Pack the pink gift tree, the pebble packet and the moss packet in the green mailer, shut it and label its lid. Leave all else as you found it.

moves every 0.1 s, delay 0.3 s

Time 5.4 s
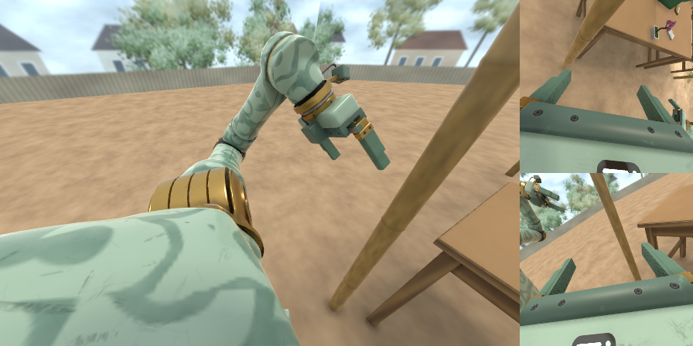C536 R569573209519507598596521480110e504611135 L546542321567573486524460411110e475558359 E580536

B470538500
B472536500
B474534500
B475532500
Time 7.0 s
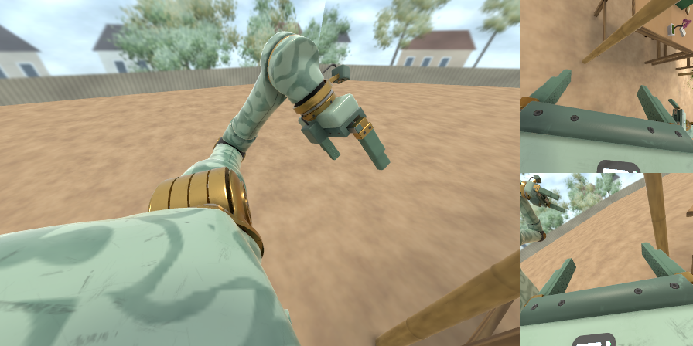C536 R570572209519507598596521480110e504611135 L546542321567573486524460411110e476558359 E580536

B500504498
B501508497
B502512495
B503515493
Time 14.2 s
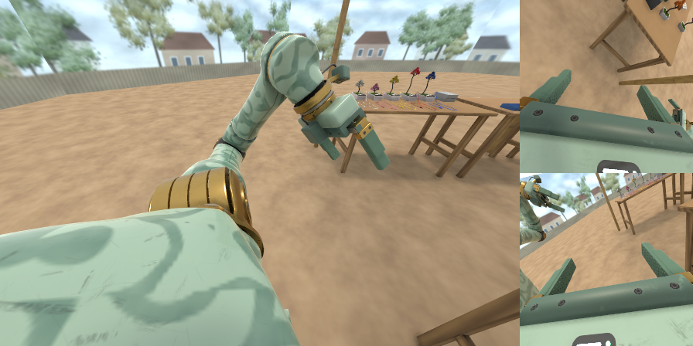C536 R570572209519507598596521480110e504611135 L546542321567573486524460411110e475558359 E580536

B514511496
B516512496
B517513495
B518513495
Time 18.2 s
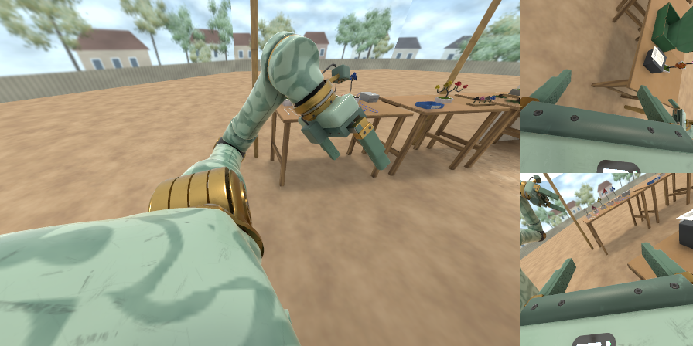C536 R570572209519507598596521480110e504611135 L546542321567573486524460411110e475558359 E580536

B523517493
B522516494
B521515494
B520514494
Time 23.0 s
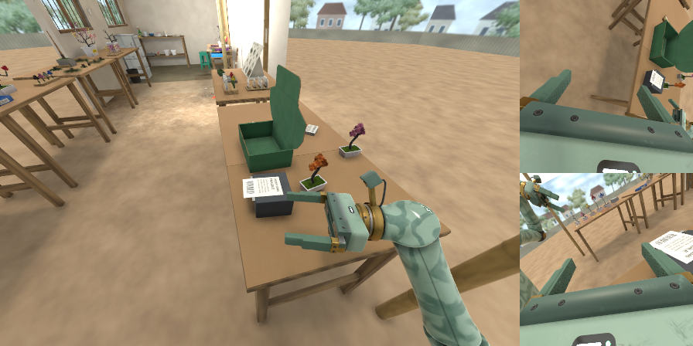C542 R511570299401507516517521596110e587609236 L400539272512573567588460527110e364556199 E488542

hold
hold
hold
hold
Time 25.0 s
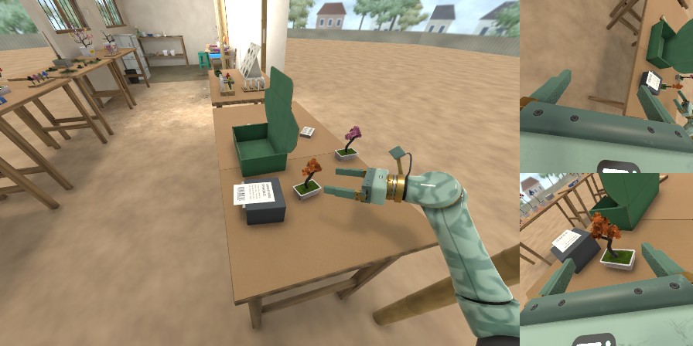C542 R556585345425535557564516575110e603598249 L400539272512573567588460527110e364556200 E488542

R539513548499516493500e498491525
R539513548499516493500e496491527
R539513548499516492500e494490528
R537512545500516493500
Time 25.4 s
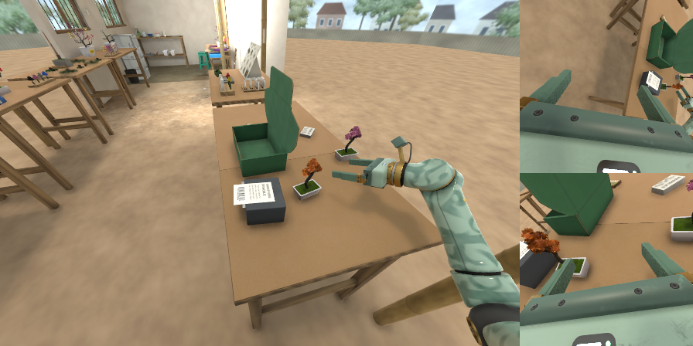C542 R570590363440541569578511562110e603594259 L400539272512573567588460527110e364556200 E488542

R535510541500515493500
R527508531500512495500
R519505520500508496500
R510503511
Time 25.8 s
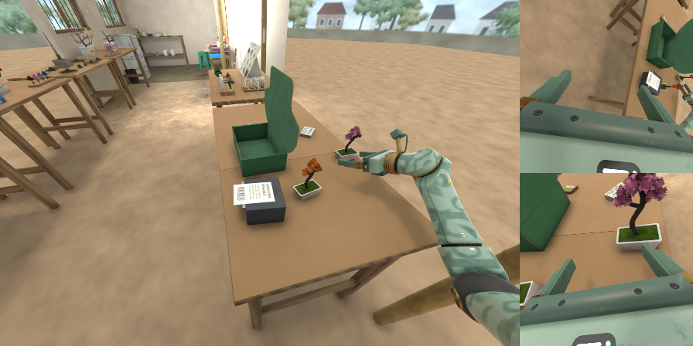C542 R586595382460546579590504543110e600590271 L400539272512573567588460527110e364556200 E488542

hold
hold
hold
hold
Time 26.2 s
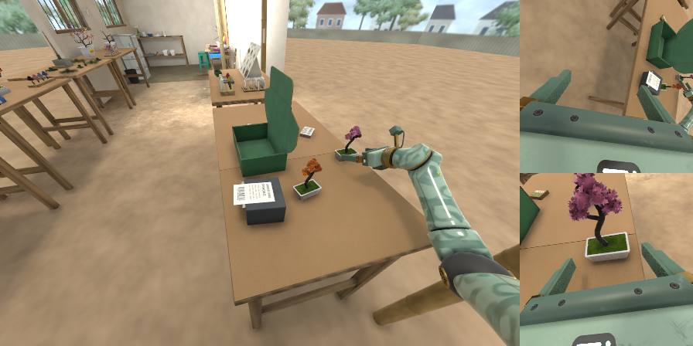C542 R593597390470548582594500535110e599588275 L400539272512573567588460527110e364556200 E488542

R498502502500503500500
R496505506500505500500
R493508512500505500500
R492510516500505500500
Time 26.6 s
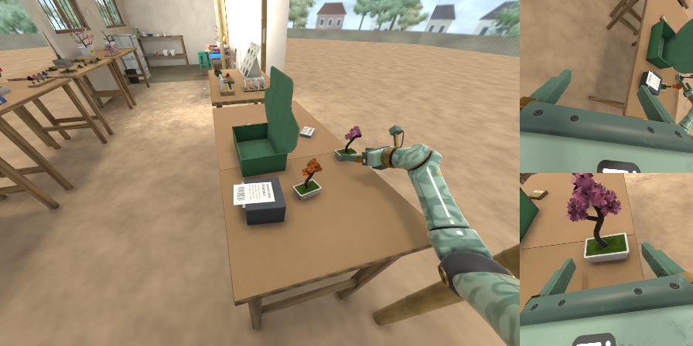C542 R593597390470548582594500534110e599588275 L400539272512573567588460527110e364556200 E488542

R492511519500504500500
R494511520
R496509516500501500500
R497506511500501500496
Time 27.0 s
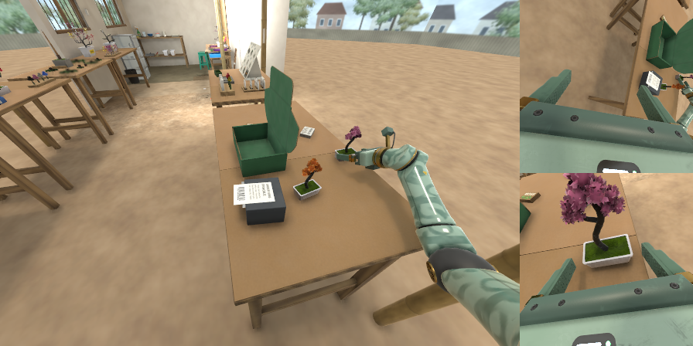C542 R590601395476548584596500527110e593588279 L400539272512573567588460527110e364556200 E488542

R498503506
R499501503
hold
hold
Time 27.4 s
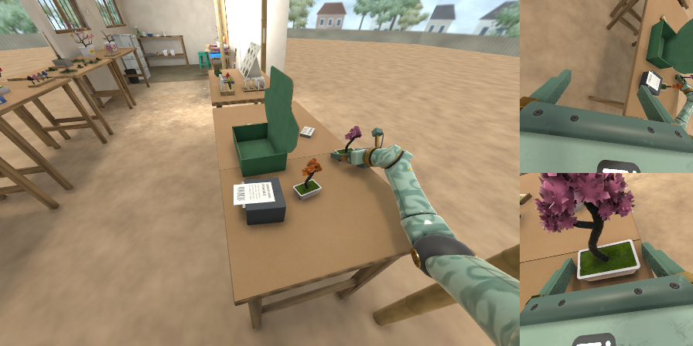C542 R588605402477548584597500526106e589586284 L400539272512573567588460527110e364556200 E488542

R501499500500500500474
hold
R500499499
hold
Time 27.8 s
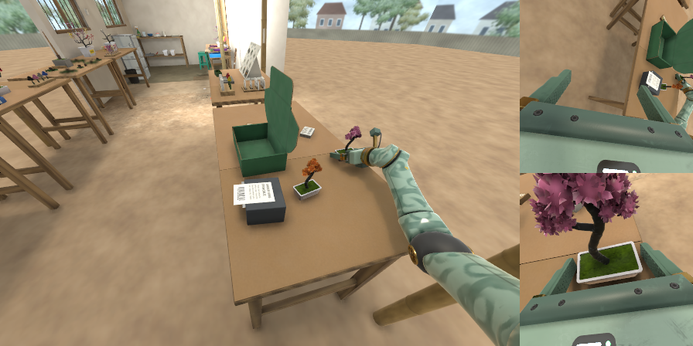C542 R588605402478549584597500526092e589586285 L400539272512573567588460527110e364556200 E488542

R500499499500500500494
hold
hold
hold
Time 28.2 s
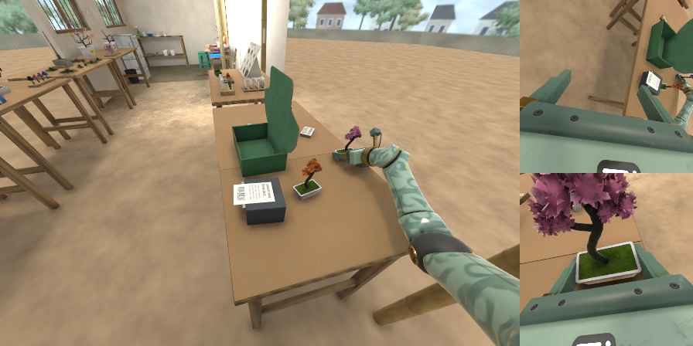C542 R588605402478549584597500526085e589586284 L400539272512573567588460527110e364556200 E488542

hold
R501498499
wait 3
R498491499499499497500
R496481498498498493500
R491469496496496488500e519483503
R485461493494494485500e528470506
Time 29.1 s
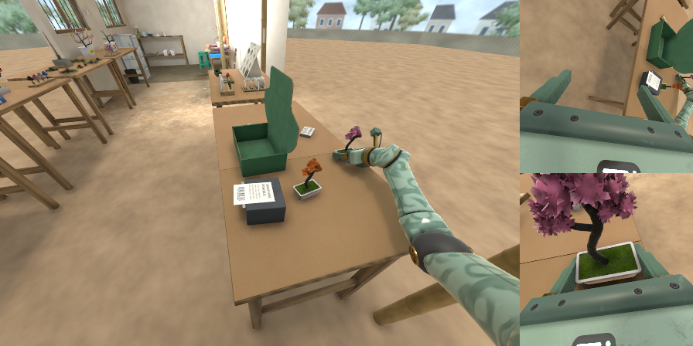C542 R588604402478550584597499526085e589585284 L400539272512573567588460527110e364556200 E488542

R479456491492492483500e530459509
R476454488492491482500e525453513
R475455485493491481500e518455513
R475454484495490481500e512456512
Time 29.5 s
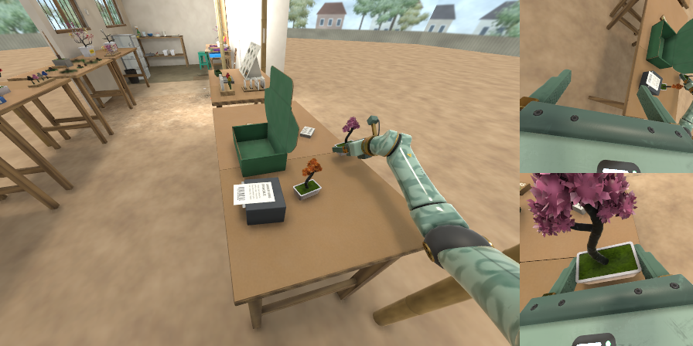C542 R584592400483558579593484532085e599574287 L400539272512573567588460527110e364556200 E488542

R477456484496489482500e508458511
R480459485497490483500e504462510
R486468487497492487500e501472507
R490477491498494491500e500479505
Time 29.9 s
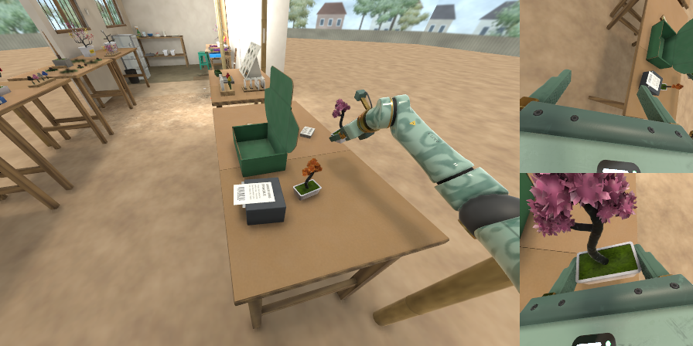C542 R572571394491569571579461548085e605556292 L400539272512573567588460527110e364556200 E488542

R495487495
hold
hold
hold
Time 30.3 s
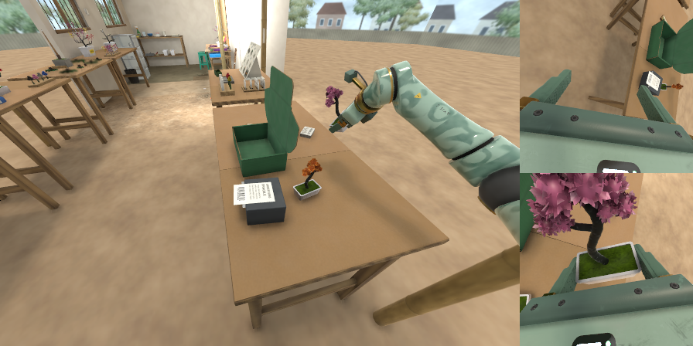C542 R568562390495572569568452555085e605547294 L400539272512573567588460527110e364556200 E488542

B499503498
B497511491
B494522481
B491534471
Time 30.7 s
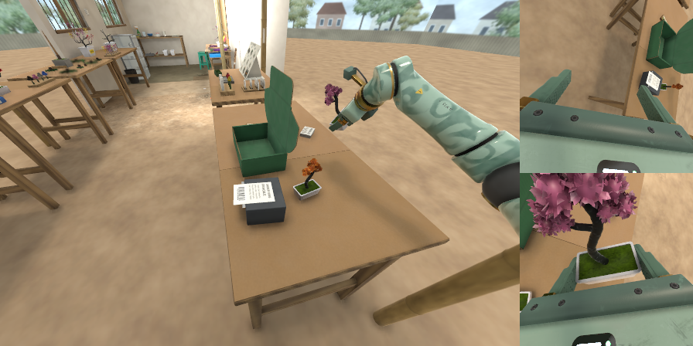C542 R567561390495572569568452555085e605547294 L400539272512573567588460527110e364555199 E488542

R499497498500500499500 B489542465
B487548460
B487552457
B487552457
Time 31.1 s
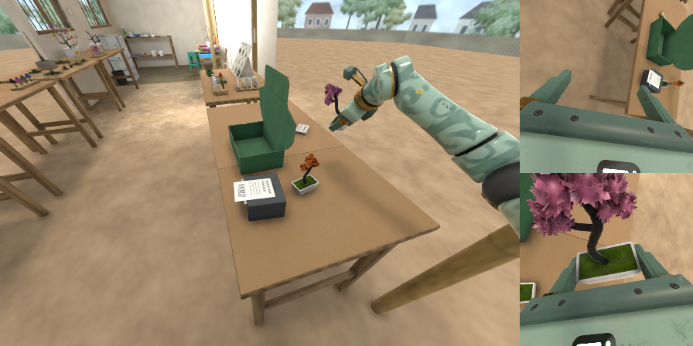C542 R568561390495572569568452555085e605547294 L400539272512573567588460527110e364555200 E488542

B488547460
B489541465
B492531473
B495520483
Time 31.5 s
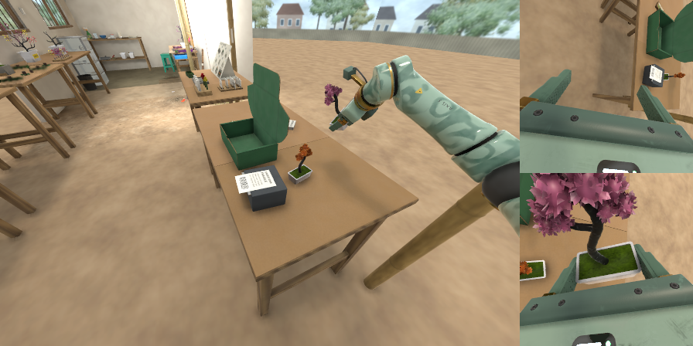C542 R568561390495573569568452555085e605547294 L400539272512573567588460527110e364555200 E488542

B498509492
B500503498
B501503498
B503507494
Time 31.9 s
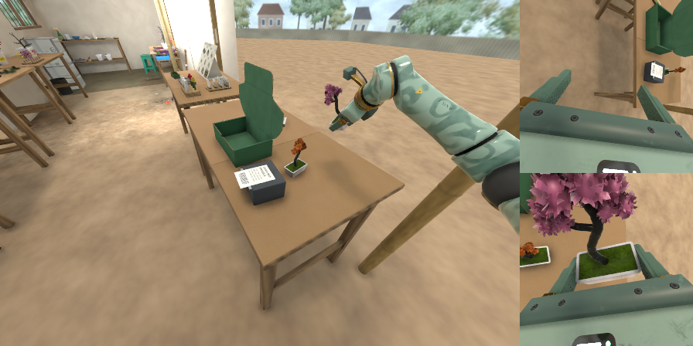C542 R568561390495573569568452555085e605547294 L400539272512573567588460527110e365556200 E488542

B505511491
B506514489
B507516486
B508519483
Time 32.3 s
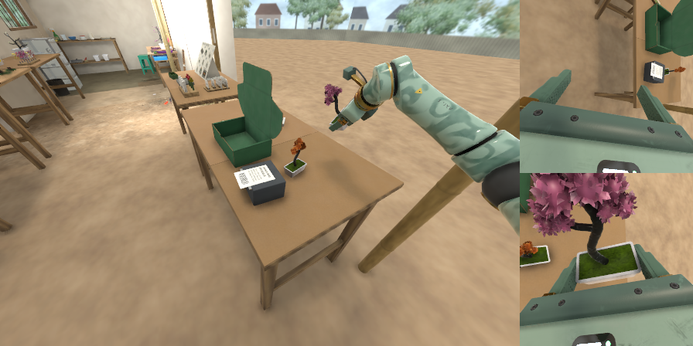C542 R568561390495573569568452555085e605547294 L400539272512573567588460527110e364556200 E488542

B509522481
B511525479
B512527477
B514530474
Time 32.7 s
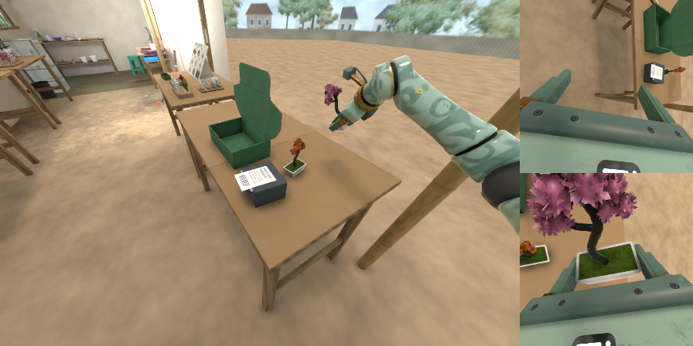C542 R568561390495573569568452556085e605547294 L400539272512573567588460527110e364555200 E488542

B515533472
B516536469
B517538468
B518540465
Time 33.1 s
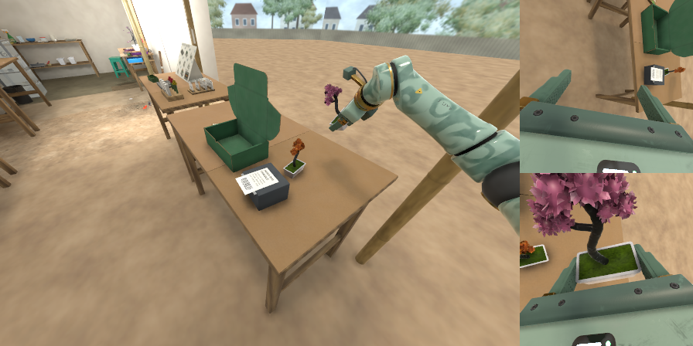C542 R568561390495573569568452556085e606547295 L400539272512573567588460527110e366555198 E488542

B519541464
B520544461
B521546461
B523549458
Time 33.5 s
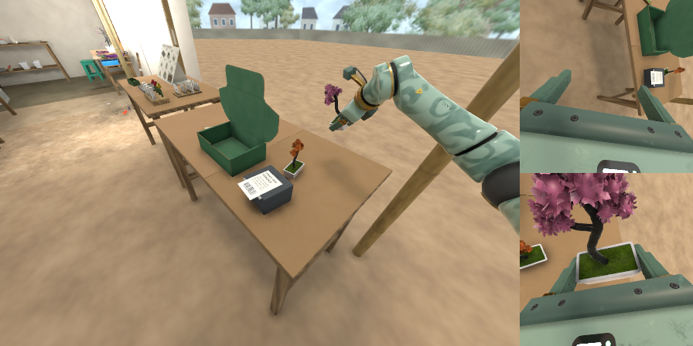C542 R568561390495573569568452555085e605547294 L400539272512573567588460527110e364556200 E488542

B524550457
B524552455
B524553454
B526555452
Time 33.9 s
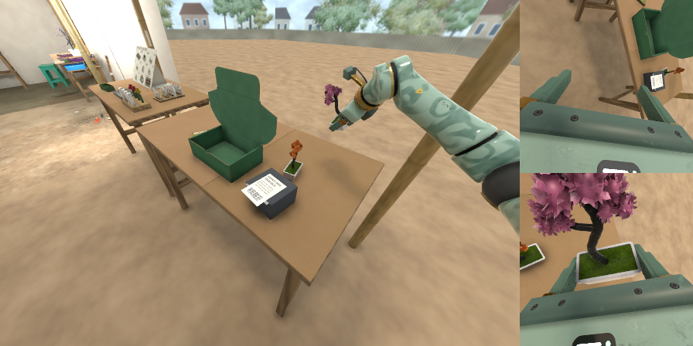C542 R568561390495573569568452555085e605547294 L400539272512573567588460527110e364555200 E488542

B526555452
B526556452
B527557451
B528558450
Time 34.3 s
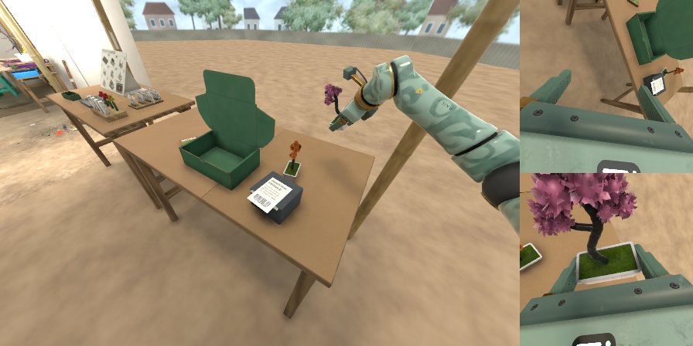C542 R568561390495573569568452556085e605547294 L400539272512573567588460527110e364555200 E488542

B528559449
B528559448
B528559448
B528559448
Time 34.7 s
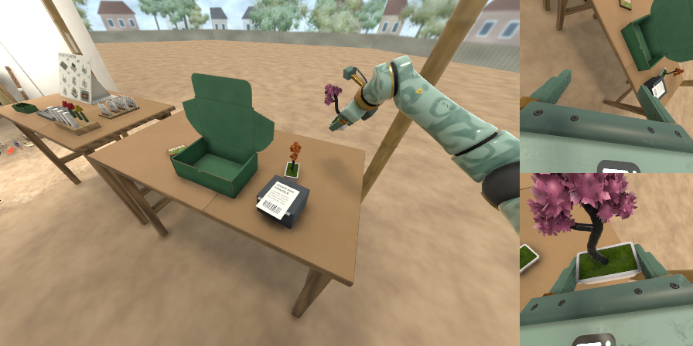C542 R568561390495573569568452556085e605547294 L400539272512573567588460527110e364555200 E488542

B528560449
B528560449
B528559448
B528559448
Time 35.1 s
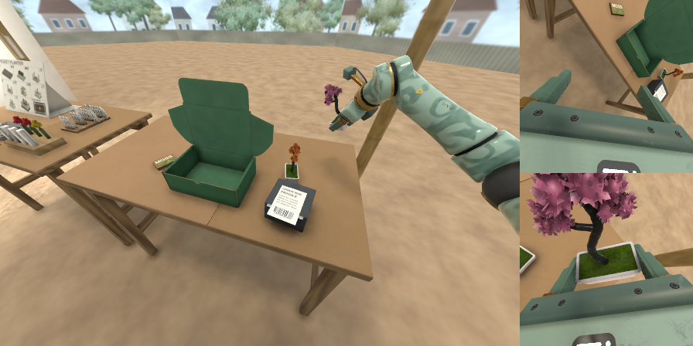C542 R568561390495573569568452556085e605547294 L400539272512573567588460527110e364555200 E488542

B528559449
B527557451
B527556451
B526555452
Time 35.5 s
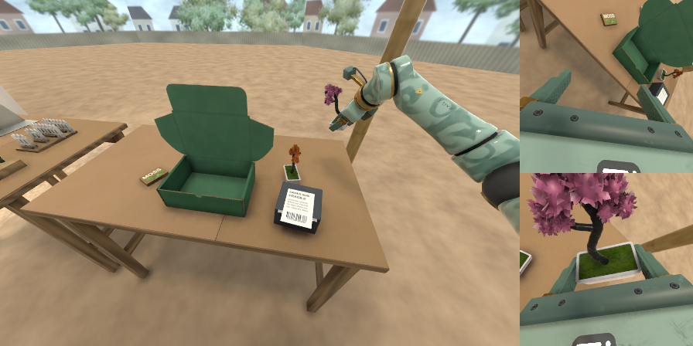C542 R568561390495573569568452556085e606547295 L400539272512573567588460527110e367555197 E488542

B525554454
B524553455
B524552455
B523550457
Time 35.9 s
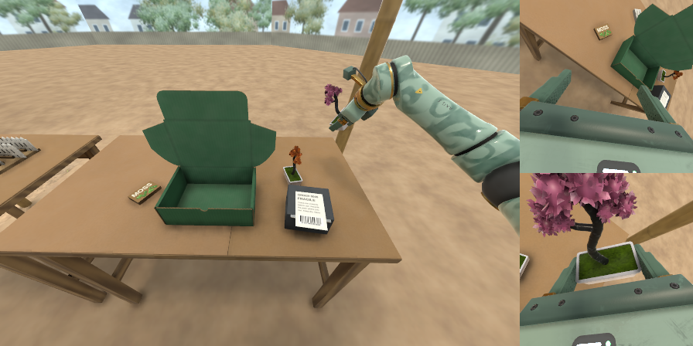C542 R568561390495573569568452556085e606547295 L400539272512573567588460527110e367555197 E488542

B523548458
B522546460
B521545460
B519543463
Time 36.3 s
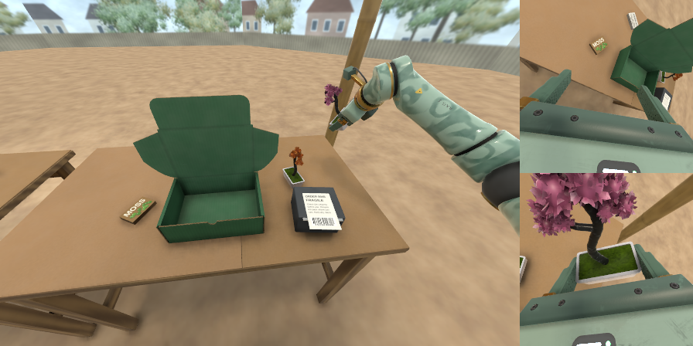C542 R568561390495573569568452556085e605547294 L400539272512573567588460527110e364555200 E488542

B519541465
B518539467
B516536469
B515533471
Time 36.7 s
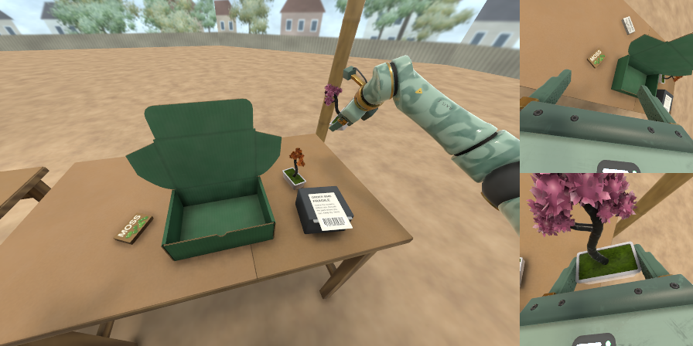C542 R568561390495573569568452555085e605547294 L400539272512573567588460527110e364556200 E488542

B514531473
B512528476
B511526478
B510523480
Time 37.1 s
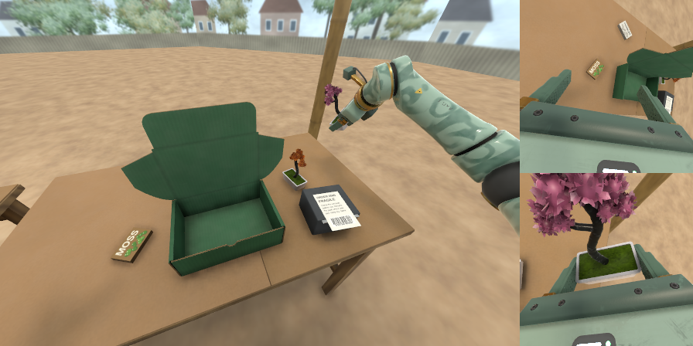C542 R568561390495573569568452555085e605547294 L400539272512573567588460527110e364555200 E488542

B509520483
B507517486
B506514488
B505511490
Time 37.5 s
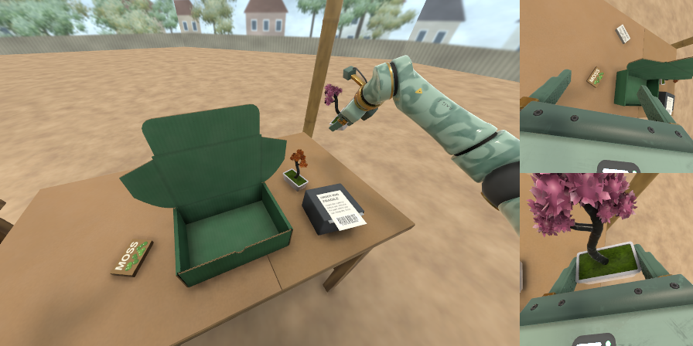C542 R568561390495573569568452556085e605547294 L400539272512573567588460527110e364555200 E488542

B504508493
B502505496
hold
hold
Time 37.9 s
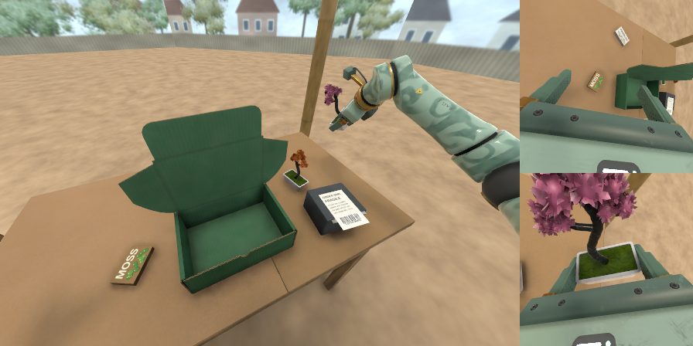C542 R568561390495573569568452556085e605547294 L400539272512573567588460527110e364555200 E488542

hold
hold
hold
R497498491499498498500
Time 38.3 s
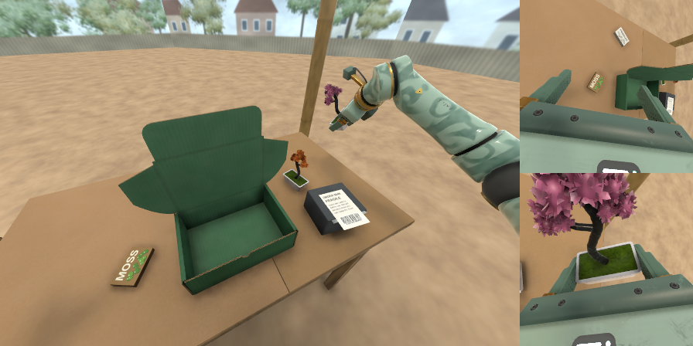C542 R568561390495573569568452556085e605547294 L400539272512573567588460527110e364555200 E488542

R494498481497496495500
R489497468495493492500
R484496458493490490500
R479496450492487489500
R476496447490485490500
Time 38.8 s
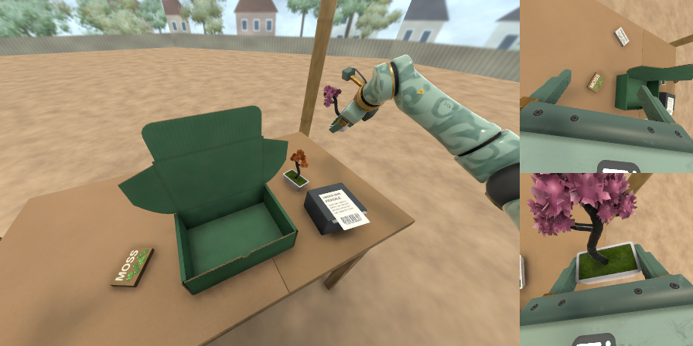C542 R566561385496575567563450559085e607545292 L400539272512573567588460527110e364555200 E488542

R473496446490484491500
R471497448490484491500
R467498449490484491500
R464499451490484491500
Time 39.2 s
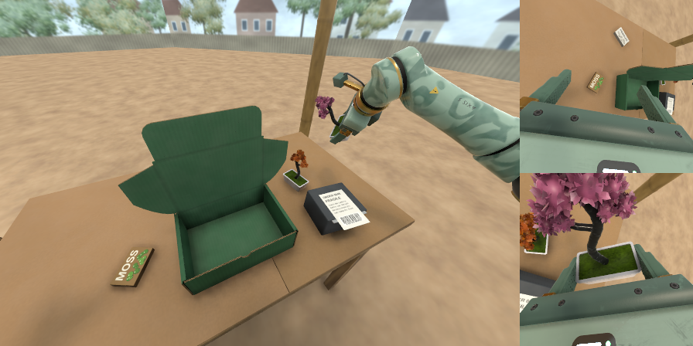C542 R557560365496582557543450575085e611540290 L400539272512573567588460527110e364555200 E488542

R462501453491485491500
R460503456492486490500
R458505460492487490500e469482521
R456507463493487489500e462480522
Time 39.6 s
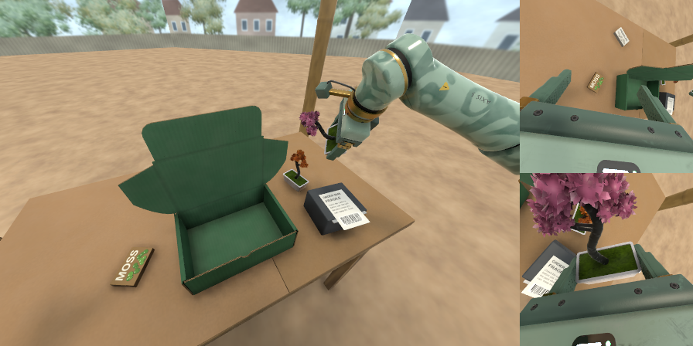C542 R543560345496589545518457588085e606535294 L400539272512573567588460527110e364555200 E488542

R455510466493489489500e454479522
R454512468493490488500e447480521
R453514472493491488500e441486519
R453515476494491488500e439484513
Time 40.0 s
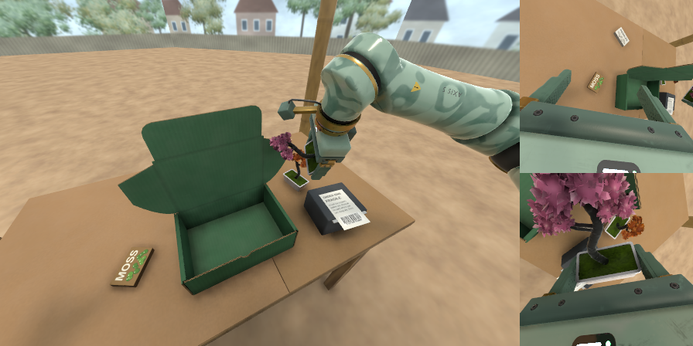C542 R526563329503593535495465593085e591527303 L400539272512573567588460527110e364555200 E488542

R454518478493491488500
R455520480492491488500
R458523482491490489500
R463523484490490490500
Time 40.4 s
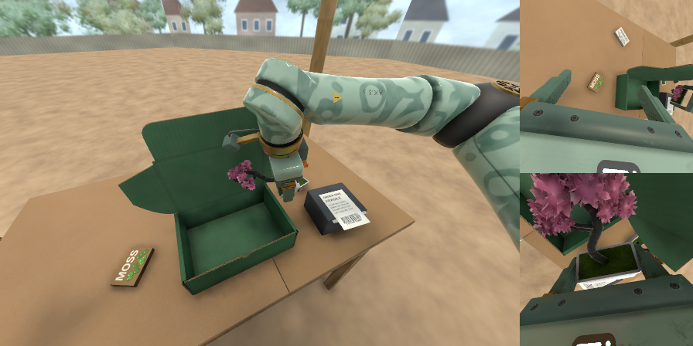C542 R503571317518595526476479595085e565521309 L400539272512573567588461527110e364556200 E488542

R473518488491491493500
R483512492493493496500
R492506496496496498500
R498502498
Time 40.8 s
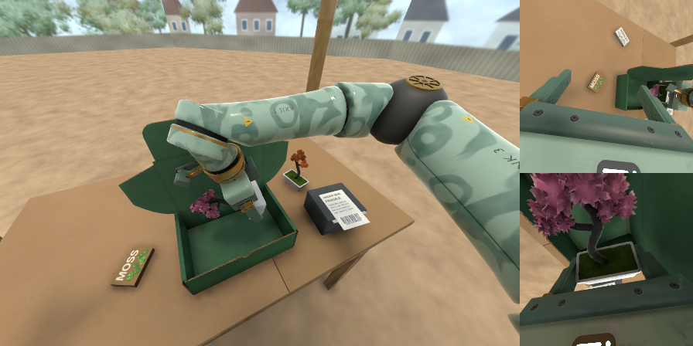C542 R489579311529594517462495592085e544523308 L400539272512573567588460527110e364556200 E488542

hold
hold
R501504500
R501510499
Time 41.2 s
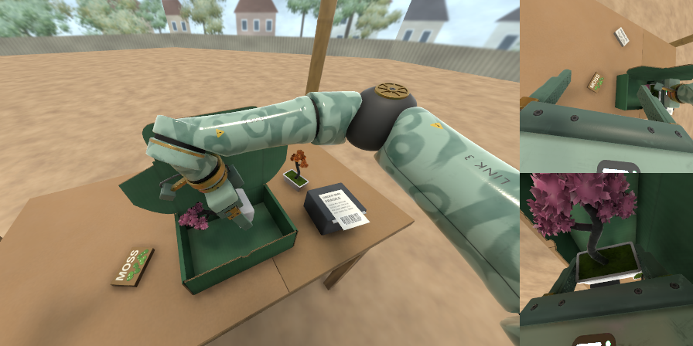C542 R486582310531594514458500591085e541524308 L400539272512573567588460527110e364556200 E488542

R501518499
R500524499e499520502
R500529500e499525502
R501532500
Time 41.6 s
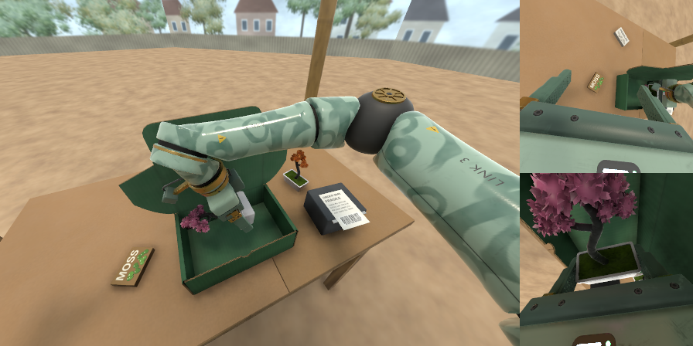C542 R486586310531594514458500591085e541527308 L400539272512573567588460527110e364556200 E488542

R501530499
R500526499
R500519499
R500513499
